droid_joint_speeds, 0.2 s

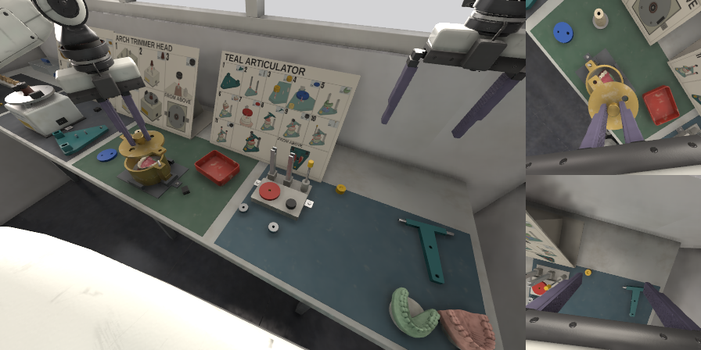R joints 110 14 -99 45 -73 100 -149, 600 -161 227, 0 0 -100, 0 -100 0, 128. L joints 90 79 -73 99 93 -107 76, 402 462 161, 0 -1 -100, 83 -56 1, 25. Torso joints 300. Base. Camera 143 28 467, 62 24 -75, 36 -93 0

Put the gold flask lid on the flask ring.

[0.00, 0.01, 0.00, 0.01, 0.00, 0.00, 0.01, 0.00, -0.25, 0.12, -0.08, -0.39, -0.19, 0.32, -0.48, 1.00, 0.000, 0.000, 0.000, 0.00]
